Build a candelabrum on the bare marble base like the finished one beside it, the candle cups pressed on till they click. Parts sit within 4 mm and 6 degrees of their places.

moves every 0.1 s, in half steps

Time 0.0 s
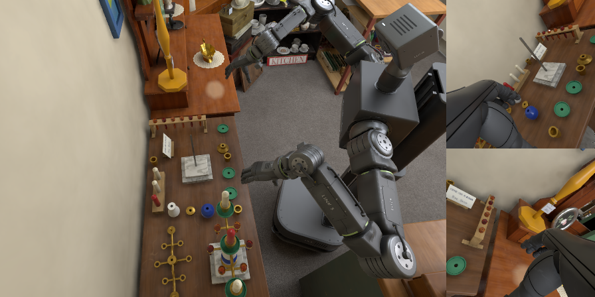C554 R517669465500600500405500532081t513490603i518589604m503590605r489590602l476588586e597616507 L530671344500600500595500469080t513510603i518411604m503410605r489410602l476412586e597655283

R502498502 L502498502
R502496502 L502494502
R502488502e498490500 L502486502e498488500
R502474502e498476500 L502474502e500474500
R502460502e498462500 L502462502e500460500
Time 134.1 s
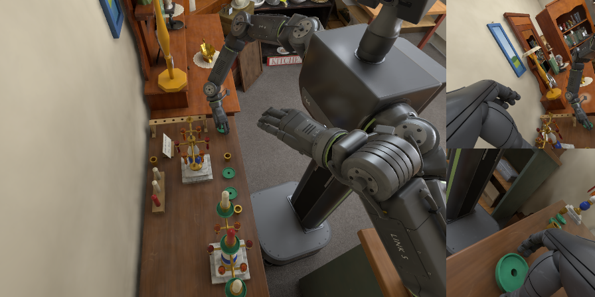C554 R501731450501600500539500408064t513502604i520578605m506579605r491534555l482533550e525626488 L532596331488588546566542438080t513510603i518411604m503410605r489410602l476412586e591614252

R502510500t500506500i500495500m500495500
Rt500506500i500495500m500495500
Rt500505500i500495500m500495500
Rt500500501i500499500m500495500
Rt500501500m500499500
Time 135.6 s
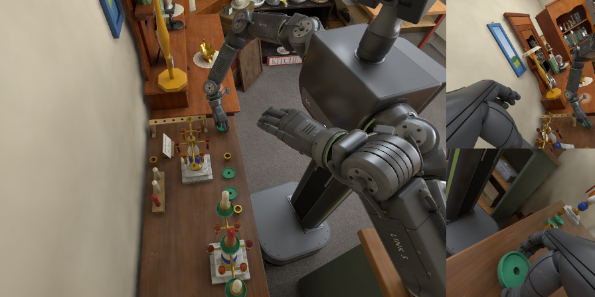C554 R500727449500600500538500407050t513509605i520572605m506572605r492534550l482533545e525624489 L532596331488588546566542438080t513510603i518411604m503410605r489410602l476412586e591614252

R474406468500504500500e508452519
R463396456r500501498l500501498e503452514
R458394451e500460508
R457392453500502500500e499466506
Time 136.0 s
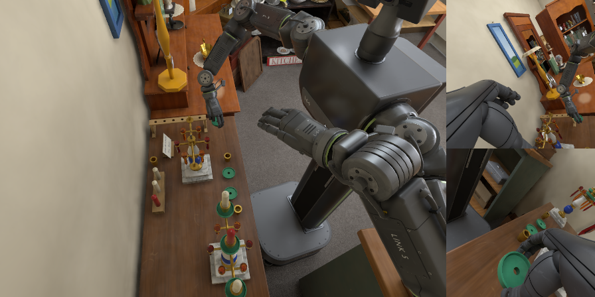C554 R494711443500600500537500407050t513509605i520572605m506572605r492534548l482534543e527616493 L532596331488588546566542438080t513510603i518411604m503410605r489410602l476412586e591614252

R455390458
R454388462m500494500r500501499l500501500
R455388466
R454388470
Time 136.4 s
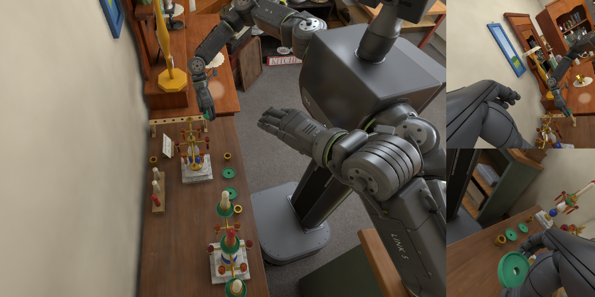C554 R485689435500600501536501407050t513509605i520572605m506572606r492535547l482535543e527611493 L532596331488588546566542438080t513510603i518411604m503410605r489410602l476412586e591614252

R450390471500502498500
R442398464500506498500
R434412453498508500500
R421438440498510500500e440494454
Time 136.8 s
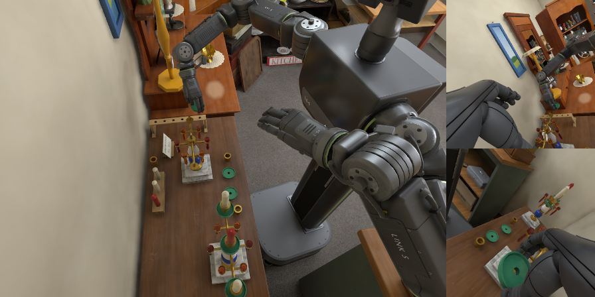C554 R474672428501600500533500406050t513509605i520572605m506572606r492535547l482535543e523608491 L532596331488588546566542438080t513510603i518411604m503410605r489410602l476412586e591614252

R416466432498510500500e427496438
R423490435500510500500
R441506448500508500500
R465512466
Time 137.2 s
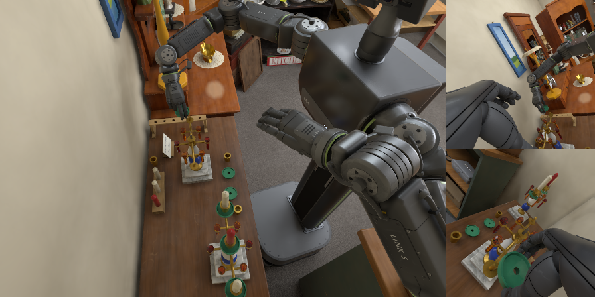C554 R460670418501600500528500404050t513509605i520572606m506572606r492535547l482535543e511608481 L532596330488588546566542438080t513510603i518411604m503410605r489410602l476412586e592614252

R486514482498504502500
R499510494
hold
hold
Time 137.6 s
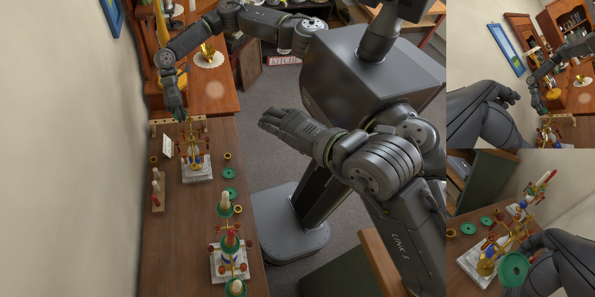C554 R459672417501600499526499404050t513509605i520572606m506572606r492535547l482535543e509609479 L533596331488588546566542438080t513510603i518411604m503410605r489410602l476412586e592613252

hold
R515500505
R532502510
R544506516
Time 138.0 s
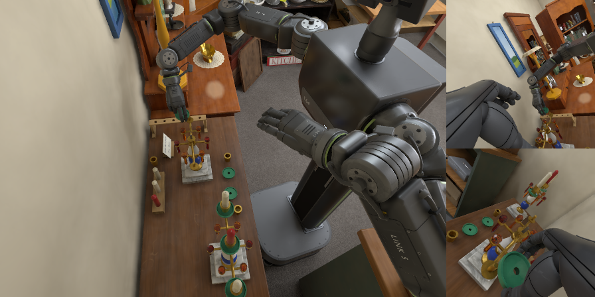C554 R462672417500600499526499404050t513509605i520572606m506572606r492535547l482535543e511609480 L532596330488588546566542438080t513510603i518411604m503410605r489410602l476412586e592614252

R546508516
R533514512502500500500
R517518505
R504526501
